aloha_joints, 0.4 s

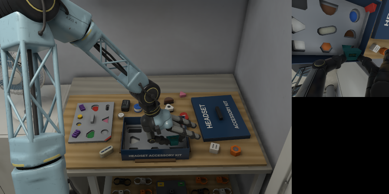R joints -2 34 -46 130 33 20 29, 440 -369 92, -2 -26 -96, -11 -96 26, 32, tips 0 7 167, 30 126 156, 0 62 178, -30 126 155. Torso joints 535. Base. Camera -302 -151 943, 77 -15 -63, -22 -98 -3
[-0.029, 0.589, -0.806, 2.262, 0.573, 0.349, 0.499, 0.21, 0.000, 0.007, 0.167, 0.030, 0.126, 0.156, 0.000, 0.062, 0.178, -0.030, 0.126, 0.155, 0.535, 0.000, 0.000, 0.000]

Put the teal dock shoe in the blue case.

[-0.061, 0.634, -0.852, 2.245, 0.589, 0.362, 0.575, 0.11, 0.000, 0.009, 0.165, 0.030, 0.126, 0.156, 0.000, 0.053, 0.179, -0.030, 0.126, 0.155, 0.535, 0.000, 0.000, 0.000]
